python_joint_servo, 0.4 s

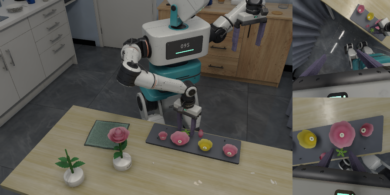R joints 101 24 -119 116 -92 63 -32, 356 -82 37, 0 0 -100, -85 -53 0, 62. L joints 0 127 42 118 -37 101 -132, 271 272 398, 0 0 -100, 0 -100 0, 128. Torso joints 311. Base. Camera 1239 -588 994, -76 26 -59, 35 94 -4
right.servo_j([1.756, 0.419, -2.079, 2.029, -1.608, 1.107, -0.552])
right.gripper.move(0.062)
left.servo_j([-0.003, 2.222, 0.733, 2.052, -0.650, 1.760, -2.307])
left.gripper.move(0.128)
torso.move(0.311)
base.move(0.000, 0.000, 0.000)

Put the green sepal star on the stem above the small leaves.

right.servo_j([1.732, 0.413, -2.093, 2.015, -1.631, 1.094, -0.541])
